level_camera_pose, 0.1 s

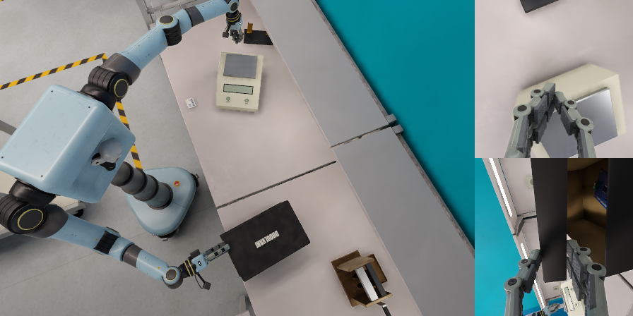R -55 1115 -19, 86 19 48, -23 97 2, 35. L 0 1115 1016, 18 98 -1, 86 -16 -48, 0. Camera 2103, -1 95 31, 100 1 0
R486779245586519548477597502035 L500779504518598499586484452000

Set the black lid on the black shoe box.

R486783245586519547478597502025
